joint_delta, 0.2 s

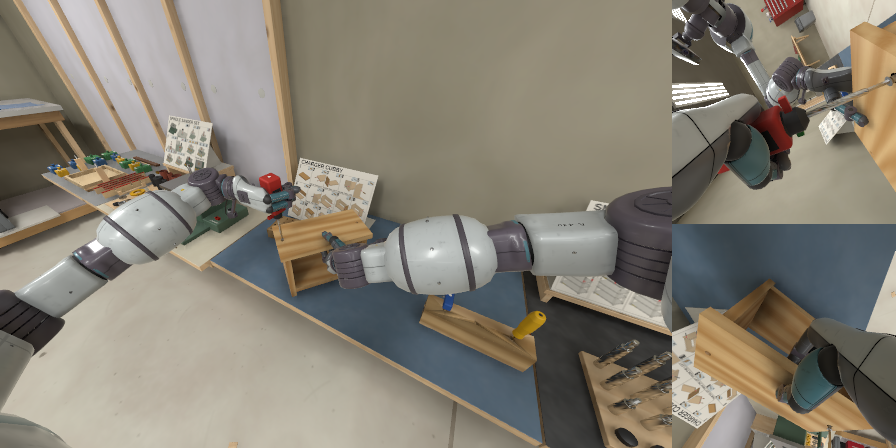R joints 114 15 -115 108 20 -47 -92, 718 227 968, 74 67 1, 2 -1 -100, 11, tips 18 41 152, 25 73 154, 4 73 154. L joints 51 61 -20 96 -28 67 19, 705 304 1135, 71 -70 -4, 70 71 -12, 0, tips 12 -56 140, 27 -38 131, 8 -44 97. Torso joints 473. Base. Head 18 37. Camera 202 26 1448, 76 25 -60, 31 -95 0

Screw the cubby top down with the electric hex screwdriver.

R499499501497501504500489t509535485i504472487m501488495 L501496499494504511499500t505481492i499503497m501505496 B500500500
